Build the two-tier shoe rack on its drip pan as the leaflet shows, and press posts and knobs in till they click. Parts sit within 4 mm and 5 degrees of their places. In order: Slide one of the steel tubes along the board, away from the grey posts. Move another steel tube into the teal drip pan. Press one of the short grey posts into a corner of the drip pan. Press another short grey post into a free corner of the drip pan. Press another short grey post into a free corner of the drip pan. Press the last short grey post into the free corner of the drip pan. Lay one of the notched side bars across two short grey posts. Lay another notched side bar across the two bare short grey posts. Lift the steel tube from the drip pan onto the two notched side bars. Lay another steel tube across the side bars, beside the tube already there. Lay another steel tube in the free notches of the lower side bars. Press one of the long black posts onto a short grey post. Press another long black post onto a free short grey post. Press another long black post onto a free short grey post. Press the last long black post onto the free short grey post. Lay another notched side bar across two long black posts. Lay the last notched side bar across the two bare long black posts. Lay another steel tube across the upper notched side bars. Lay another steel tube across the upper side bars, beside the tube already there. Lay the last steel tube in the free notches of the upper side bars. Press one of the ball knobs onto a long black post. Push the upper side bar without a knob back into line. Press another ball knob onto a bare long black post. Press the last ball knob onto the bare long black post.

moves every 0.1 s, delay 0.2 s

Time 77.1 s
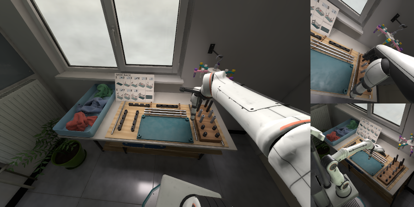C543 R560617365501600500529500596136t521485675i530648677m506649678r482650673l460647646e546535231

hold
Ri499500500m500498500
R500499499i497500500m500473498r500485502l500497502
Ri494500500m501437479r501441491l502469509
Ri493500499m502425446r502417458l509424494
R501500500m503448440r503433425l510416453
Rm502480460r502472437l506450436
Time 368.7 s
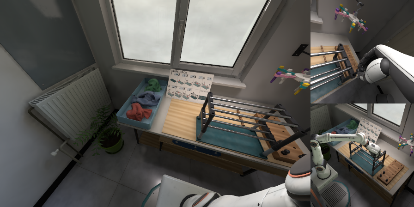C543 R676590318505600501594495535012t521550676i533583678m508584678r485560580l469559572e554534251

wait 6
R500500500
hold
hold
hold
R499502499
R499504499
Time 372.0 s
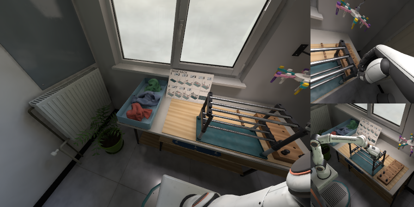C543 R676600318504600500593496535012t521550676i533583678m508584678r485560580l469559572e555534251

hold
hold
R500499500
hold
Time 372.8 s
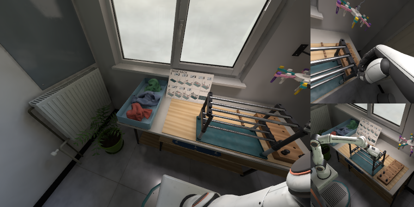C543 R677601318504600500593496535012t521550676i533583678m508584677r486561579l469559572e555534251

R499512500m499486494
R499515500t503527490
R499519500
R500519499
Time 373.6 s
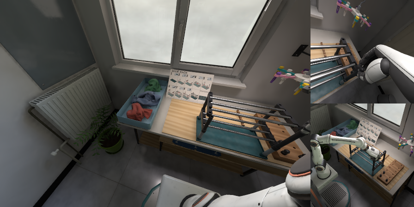C543 R677604318506600501593494535010t521550676i534582678m508583677r486561579l469559572e555534251

R500499500
R500498499
Rt504528490m500487494
hold
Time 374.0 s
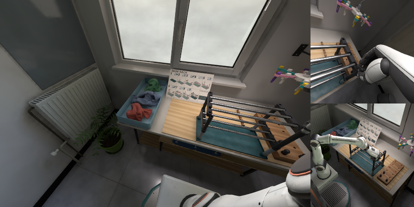C543 R676603318504600500593496535011t521550676i534582678m509583678r486561579l469559572e554534251

hold
R500497500
R500496500
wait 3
R500498500t501514496i498493498m500493497
Rt500501500i500499500m500499500
R500499500t500499500i500501500m500501500
Rt500499500i500502500m500502500
Rt500499500i500503500m500503500
Rt500499500i500503500m500503500
R499500499t501492499i500509500m500508500r500498505l501498504
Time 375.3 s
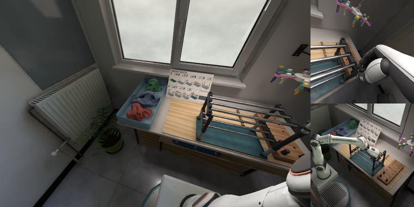C543 R676603318504600500593496535016t521547677i534584678m509585678r486561579l469559572e555534251

Rt501485499i500514500m500513500l500498505
R498498499t501482500i499517500m500516500r500496506l501497505
R498494499t500483500i499517500m500517500r500499507l501499506
R499483500t500490501m500511500r500499506l501499505
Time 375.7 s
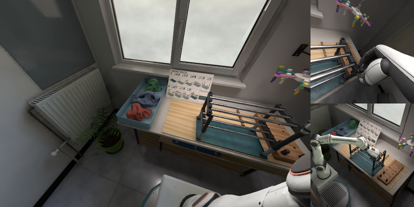C543 R676603318504600500593496535039t521535676i534596678m509597678r486559584l469557576e554534251

R498472500t500496500m500505500r500501505l501500505
R494467501500501500500r500500503
R489470503501503500500r500500503l500500502
R478481507500506499500l500500501
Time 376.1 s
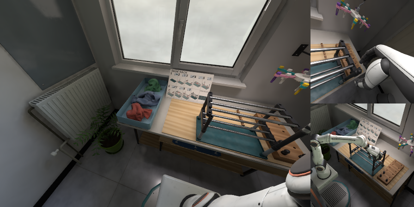C543 R676595318504600500594496535066t521523677i533610678m509610678r486557592l470555583e553534251

R465493511500509499500
R451501516500512499500
R443505518499515499500
R440506519499516499500
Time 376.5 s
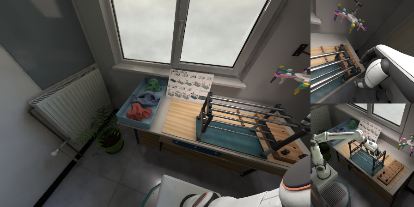C543 R664588322506600501597494524065t522523676i533610678m509610678r486557594l470555584e545534246

R439507520499516500500
R439507520499516500500
R439507520499516500500
R439507520499516501500
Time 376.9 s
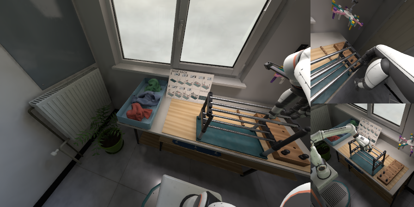C543 R639590330510599499599490499065t522523676i533610678m509610678r486557594l470555584e542534239

R440508520499516501500
R439508520498516501500
R439508520498516501500
R441507520499516501500
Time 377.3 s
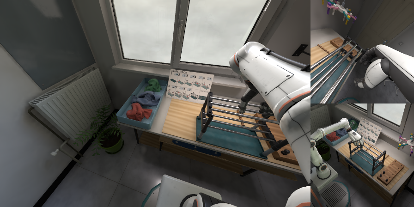C543 R613592338514599497596486474065t522523676i533610678m509610678r486557594l470555584e547534245

R445507518499515501500
R455507514499512501500
R467508510499508502500
R482512506499504502500
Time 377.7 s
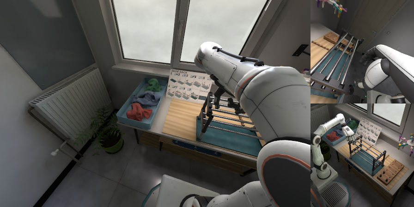C543 R588595346515599494587484453065t522523676i533610678m509610678r486557594l470555584e547534259

R493515502499502502500
R498511499
R500504499
hold
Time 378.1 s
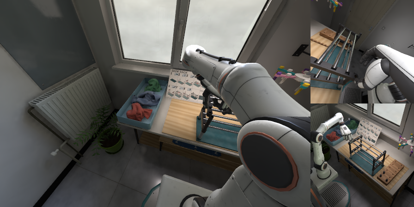C543 R581600348514599492583484447065t522523676i533610678m509610678r486557594l470555584e546535263

hold
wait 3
R501500499
hold
hold
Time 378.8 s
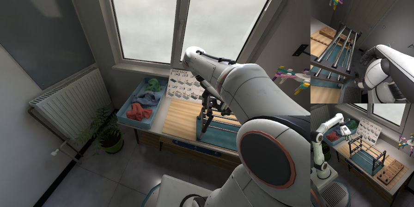C543 R581601348513599492584485448065t522523676i533610678m509610678r486557594l470555584e546535263

hold
R501506499
R502513499
R501516499
R501515499
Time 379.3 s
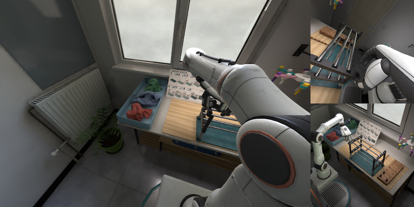C543 R581603348513599492584485448065t522523676i533610678m509610678r486557594l470555584e546535264

R501512498
R502509497
R503504497
R504501497
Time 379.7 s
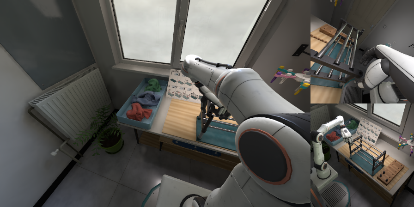C543 R582609348513599492584484448065t522523676i533610678m509610678r486557594l470555584e546535264

R505500497
R505500497
R505499496
R505499496
